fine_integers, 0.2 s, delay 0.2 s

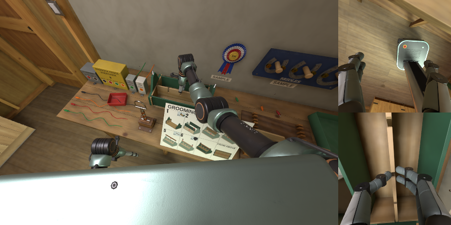R 656 -124 118, 3 -1 -100, 94 -35 3, 9, tips 0 -15 145, 12 11 146, -12 11 146. L 251 255 28, 0 0 -100, 0 -100 0, 126, tips 0 75 145, 12 -74 147, -12 -74 147. Base. Camera 120 -4 741, 50 -3 -87, -6 -100 0
65577,-12429,11781,25632,17738,388,867,0,-1493,14513,1151,1071,14639,-1152,1096,14612,25122,25525,2836,-31398,8,4,12610,0,7513,14545,1152,-7407,14654,-1151,-7407,14654,0,0,0

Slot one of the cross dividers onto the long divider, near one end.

67627,-18866,17045,25420,18016,377,3186,0,-2447,14523,1151,2369,14639,-1152,2291,14614,25089,25538,2843,-31401,10,-4,12610,0,7516,14543,1151,-7410,14652,-1152,-7410,14652,-3,-4,2
